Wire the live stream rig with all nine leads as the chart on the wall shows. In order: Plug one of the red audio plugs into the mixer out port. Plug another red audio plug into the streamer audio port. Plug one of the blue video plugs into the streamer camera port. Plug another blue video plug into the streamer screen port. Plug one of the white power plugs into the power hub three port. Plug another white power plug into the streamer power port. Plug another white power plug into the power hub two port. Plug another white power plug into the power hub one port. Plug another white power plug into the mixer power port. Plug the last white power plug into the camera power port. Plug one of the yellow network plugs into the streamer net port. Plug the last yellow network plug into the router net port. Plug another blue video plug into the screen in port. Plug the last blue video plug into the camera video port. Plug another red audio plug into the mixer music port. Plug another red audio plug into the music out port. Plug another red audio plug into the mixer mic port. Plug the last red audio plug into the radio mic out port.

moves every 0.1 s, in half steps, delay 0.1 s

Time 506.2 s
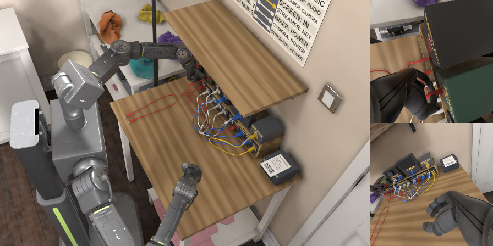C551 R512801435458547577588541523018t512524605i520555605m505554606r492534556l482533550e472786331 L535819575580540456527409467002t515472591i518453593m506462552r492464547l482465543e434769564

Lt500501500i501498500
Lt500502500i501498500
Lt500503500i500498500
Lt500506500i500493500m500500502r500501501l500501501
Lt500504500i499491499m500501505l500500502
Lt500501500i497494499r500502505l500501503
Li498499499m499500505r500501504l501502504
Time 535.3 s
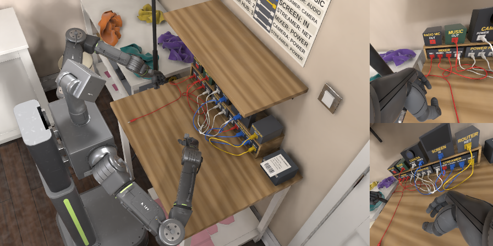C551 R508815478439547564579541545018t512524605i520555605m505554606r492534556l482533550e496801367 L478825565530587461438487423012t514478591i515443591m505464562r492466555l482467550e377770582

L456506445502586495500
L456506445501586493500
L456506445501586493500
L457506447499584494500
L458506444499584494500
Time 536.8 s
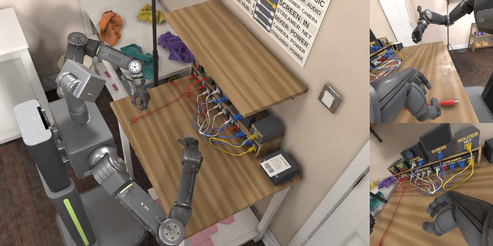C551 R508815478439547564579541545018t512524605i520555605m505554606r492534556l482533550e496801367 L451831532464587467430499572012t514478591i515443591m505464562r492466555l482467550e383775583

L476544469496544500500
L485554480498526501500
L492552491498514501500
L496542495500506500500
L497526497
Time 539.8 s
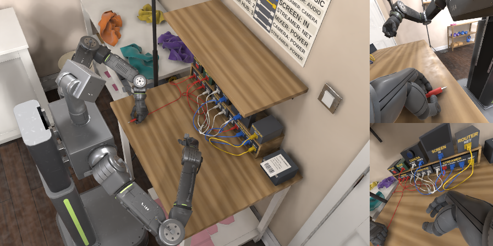C551 R508815478439547564579541545018t512524605i520555605m505554606r492534556l482533550e496801367 L448848528459587472445501583005t515473590i515449591m505464562r492466555l482467550e391780583

Li500505500
Lt500497500i501505500
Lt500499499i501502499
Lt500494497i501506496m500500498r500500499l501500498
Lt501489495i502510494m500500497r500500497
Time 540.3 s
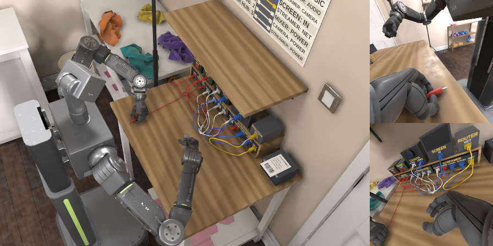C551 R508815478439547564579541545018t512524605i520555605m505554606r492534556l482533550e496801367 L448848528459587472445501583002t515472590i516452592m505464562r492466555l482467550e391780583

L497498499i502510494
L499490498i501510495m500500497l500500498
L499476498r500500498
L500458500t501493497i500507497m500500497r500500498l500500498
L498436501t500496498i498504498r500500498l501499498
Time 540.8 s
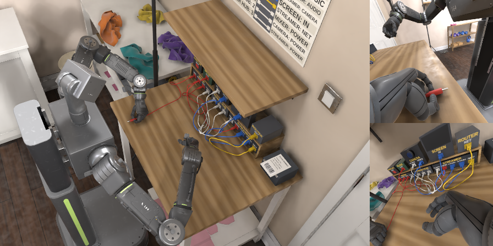C551 R508815478439547564579541545018t512524605i520555605m505554606r492534556l482533550e496801367 L448846528459587472445500583000t515471590i518453591m505464558r492466551l482467547e390779583

L497420499m500500497r500500498
L497422499t501495498r500500498l500500498
L497434499t501493497i501506497m500500498l500500498
L499458498t501492497i501507496m500499498r499499498
L499478498t501491496i502508495l500499499
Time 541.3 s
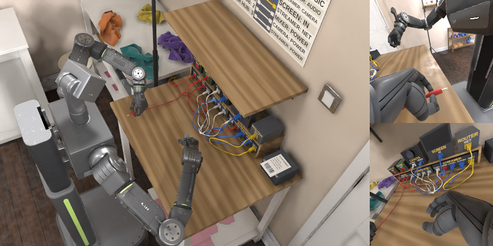C551 R508815478439547564579541545018t512524605i520555605m505554606r492534556l482533550e496801367 L447833529459587472445500583001t514472590i516453591m505463554r492466549l482466544e387776583

Lt500495498i501505497
Lr500499499
Li500504498
Lr500499499
Lr500499500
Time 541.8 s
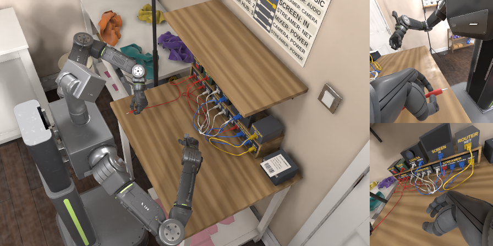C551 R508815478439547564579541545018t512524605i520555605m505554606r492534556l482533550e496801367 L448831528459587472445500583001t514472590i516453591m505463553r492465547l482465543e387775583

hold
hold
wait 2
B500496501
B500484502
B500471504
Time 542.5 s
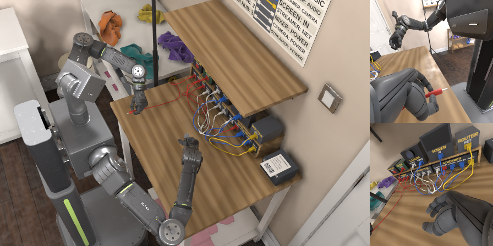C551 R508815477439548564579541545018t512524605i520555605m505554606r492534556l482533550e498801365 L448831527459587472445501583001t514472590i516453591m505463553r492464547l482465543e388775581

B500467505
B500475503
hold
L493502509
hold
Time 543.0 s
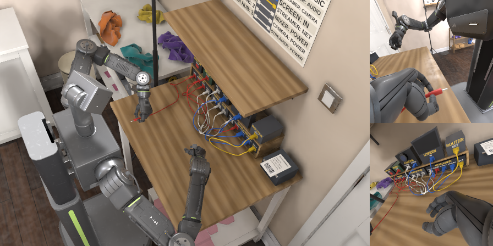C551 R514815468439547563579541546018t512524605i520555605m505554606r492534556l482533550e503801357 L453831518459587472444500583001t514472590i516453591m505463553r492464547l482465543e391775572

hold
hold
hold
hold
hold
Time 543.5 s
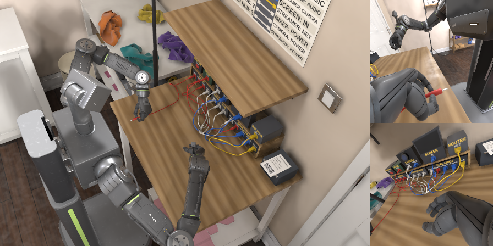C551 R514815468439547563579541546018t512524605i520555605m505554606r492534556l482533550e503801357 L453831518459587472444500583001t514472590i516453591m505463553r492464547l482465543e392775572

hold
hold
L501498502500496500500
L504498505502490499500
L509496511503478501500
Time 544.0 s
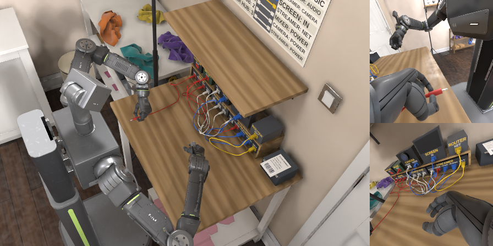C551 R514815468439547563579541546018t512524605i520555605m505554606r492534556l482533550e503801357 L453831518459587471442500582001t514472590i516453591m505463553r492464547l482465543e391775572

L513494516503468503500
L518492521505460502500
L520490522505454502500
L523490523505452502500
L524490525505450502500
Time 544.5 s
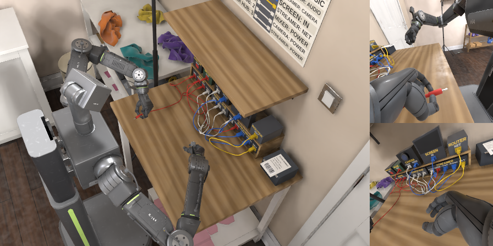C551 R514815468439547563579541546018t512524605i520555605m505554606r492534556l482533550e503801357 L457830522466587464424497564001t514472590i516453591m505463553r492464547l482465543e386775572

L522490525505450502500
L521490524503450503500t500496498i501505497
L521490524504450505500
L523490523504450505500
L524490525504450505500e479490496
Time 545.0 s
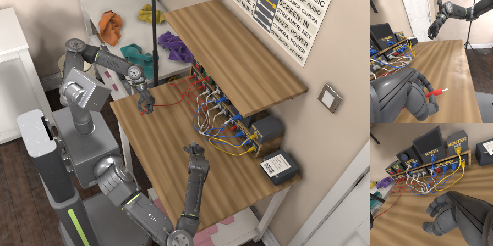C551 R514815468439547563579541546018t512524605i520555605m505554606r492534556l482533550e503801357 L462828527477587457407493535001t513472590i516453591m505463553r492464547l482465543e380775571

L524490525503450503500e483490496
L521490524502450504500
L521490524502450506500
L521490524502450506500
L523490523502450506500
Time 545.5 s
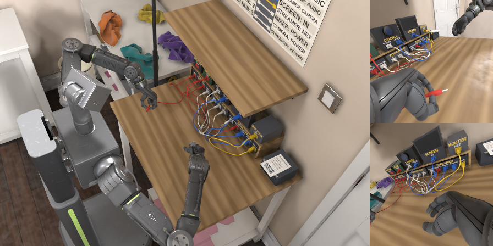C551 R514815468439547563579541546018t512524605i520555605m505554606r492534556l482533550e503801357 L467827532489588453401489502001t513472590i516453591m505463553r492464547l482465543e377773570

L523490523502450506500
L523492523502450506500
L521492524502450506500
L521490524500450504500
L523490523500450504500t500495498
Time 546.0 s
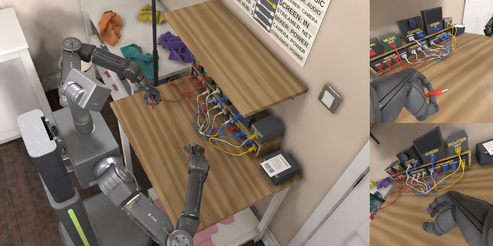C551 R514815468439547563579541546018t512524605i520555605m505554606r492534556l482533550e503801357 L472825536501588453406485469001t513472590i516453591m505463553r492464547l482465543e377773570

L523490523500448504500
L523490523501448506500e521482504
L523490523498448505500t501494497i501506497
L523490523498450505500t501495498i501504498
L521490524498450505500
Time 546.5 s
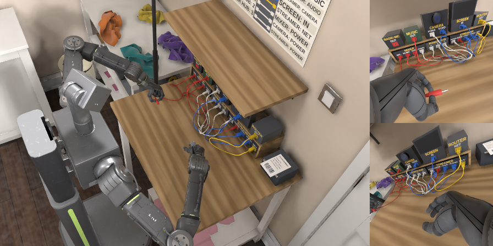C551 R514815468439547563579541546018t512524605i520555605m505554606r492534556l482533550e503801357 L477823541514588454423481439001t512472590i516453591m505463553r492464547l482465543e381770571

L523490523498450505500
L523490523498450505500i500504498
L522490521498450505500
L522490521498450505500
L522490521497450503500
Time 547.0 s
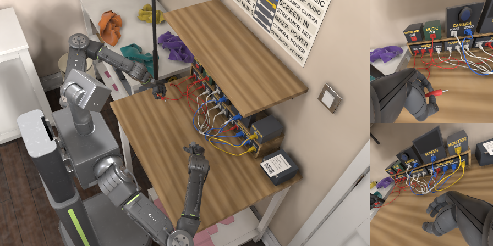C551 R514815468439547563579541546018t512524605i520555605m505554606r492534556l482533550e503801357 L482822546525588459448477418001t512472590i516453591m505463553r492464547l482465543e388767571

L522490521497450503500e549480498
L522490521497448503500i501505498e549478498
L522490521495448504500e549476496
L522490521495450504500
L522490521494450502500
